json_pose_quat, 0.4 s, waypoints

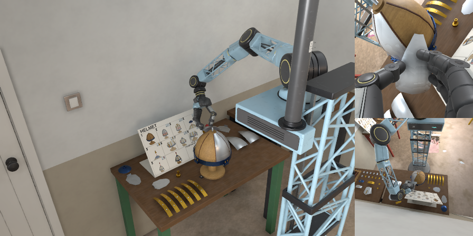R 671 -34 237, -63 29 -72, 74 51 -44, 45, tips 0 -29 175, 30 13 174, 0 39 179, -30 45 178. Base. Camera -583 1009 1200, 73 -48 -49, -58 -81 -6
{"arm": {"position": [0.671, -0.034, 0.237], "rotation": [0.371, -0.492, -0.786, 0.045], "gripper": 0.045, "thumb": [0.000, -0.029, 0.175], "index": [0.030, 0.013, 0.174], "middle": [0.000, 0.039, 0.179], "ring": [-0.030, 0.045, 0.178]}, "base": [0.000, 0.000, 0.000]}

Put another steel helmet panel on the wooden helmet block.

{"arm": {"position": [0.661, -0.006, 0.259], "rotation": [0.453, -0.288, -0.844, 0.013], "gripper": 0.030, "thumb": [0.000, -0.004, 0.165], "middle": [0.000, 0.018, 0.174], "ring": [-0.030, 0.027, 0.175]}}
